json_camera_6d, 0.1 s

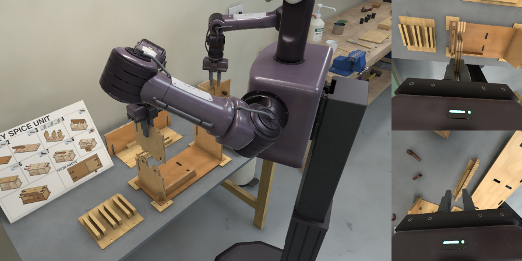R 91 -226 1460, 1 80 60, 97 15 -22, 24. L -160 6 1034, 1 81 59, 71 -42 56, 9. Base. Camera 901, -1 -80 -60
{"right": {"position": [0.091, -0.226, 1.460], "rotation": [0.262, -0.580, 0.771, 0.965, 0.150, -0.215], "gripper": 0.024}, "left": {"position": [-0.160, 0.006, 1.034], "rotation": [-0.701, -0.417, 0.579, 0.713, -0.421, 0.560], "gripper": 0.009}, "base": [0.000, 0.000, 0.000]}

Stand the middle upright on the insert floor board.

{"right": {"position": [0.090, -0.226, 1.459], "rotation": [0.262, -0.580, 0.771, 0.965, 0.149, -0.215], "gripper": 0.024}, "left": {"position": [-0.128, 0.001, 1.068], "rotation": [-0.700, -0.418, 0.578, 0.714, -0.425, 0.557], "gripper": 0.000}, "base": [0.000, 0.000, 0.000]}
